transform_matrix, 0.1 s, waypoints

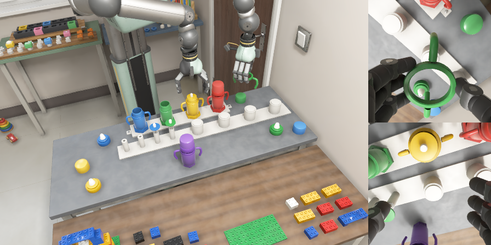R 501 -24 211, 2 0 -100, 55 83 1, 93, tips 0 -57 145, 23 54 146, 0 53 147, -23 54 146. L 614 175 239, 1 1 -100, -33 94 0, 53, tips 0 36 144, 23 -24 145, 0 -34 146, -23 -27 145. Base. Camera 1294 -616 933, -61 41 -68, 61 79 -7
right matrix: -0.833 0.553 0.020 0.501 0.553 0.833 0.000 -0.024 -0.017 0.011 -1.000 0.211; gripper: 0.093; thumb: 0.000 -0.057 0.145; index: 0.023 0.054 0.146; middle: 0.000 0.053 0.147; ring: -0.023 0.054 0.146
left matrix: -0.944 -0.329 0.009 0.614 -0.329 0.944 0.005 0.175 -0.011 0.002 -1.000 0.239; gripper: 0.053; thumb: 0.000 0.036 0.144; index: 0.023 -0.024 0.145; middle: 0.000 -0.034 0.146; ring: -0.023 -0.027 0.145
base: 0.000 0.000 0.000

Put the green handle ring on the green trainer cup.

right matrix: -0.987 -0.159 0.015 0.505 -0.159 0.987 -0.005 -0.182 -0.014 -0.008 -1.000 0.211; thumb: 0.000 -0.056 0.145; index: 0.023 0.053 0.146; middle: 0.000 0.054 0.146
left matrix: -0.815 0.579 0.005 0.527 0.579 0.815 0.002 0.040 -0.003 0.005 -1.000 0.247; gripper: 0.039; thumb: 0.000 -0.010 0.125; index: 0.023 -0.003 0.138; middle: 0.000 0.000 0.135; ring: -0.023 0.001 0.134
